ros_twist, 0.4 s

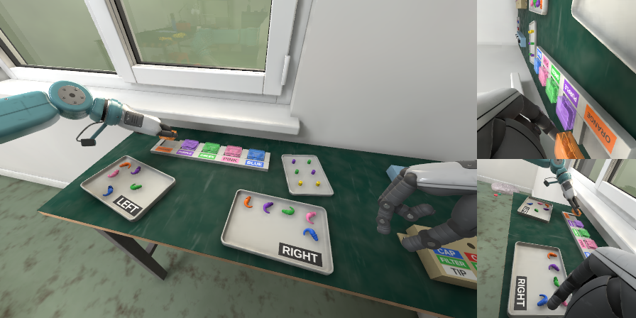R 435 -174 123, -30 19 -93, 52 85 0, 5, tips 15 32 125, 15 62 125, 6 43 74. L 671 352 51, 69 0 -72, 0 100 -1, 30, tips 14 -15 124, 15 -76 125, 6 -44 65. Base. Camera 284 19 357, 72 17 -68, 23 -97 0

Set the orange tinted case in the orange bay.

right_twist: {linear: {x: 0.000, y: 0.000, z: 0.000}, angular: {x: 0.00, y: 0.00, z: 0.00}}
right_gripper: {position: 0.005}
right_thumb: {thumb_x: 0.000, thumb_y: 0.000, thumb_z: 0.000}
right_index: {index_x: 0.000, index_y: 0.000, index_z: 0.000}
right_middle: {middle_x: 0.000, middle_y: 0.000, middle_z: 0.000}
left_twist: {linear: {x: 0.000, y: 0.000, z: -0.036}, angular: {x: 0.00, y: 0.00, z: 0.00}}
left_gripper: {position: 0.015}
left_thumb: {thumb_x: 0.000, thumb_y: 0.000, thumb_z: 0.000}
left_index: {index_x: 0.000, index_y: 0.000, index_z: 0.000}
left_middle: {middle_x: 0.000, middle_y: 0.000, middle_z: 0.000}
cmd_vel: {linear: {x: 0.000, y: 0.000}, angular: {z: 0.000}}
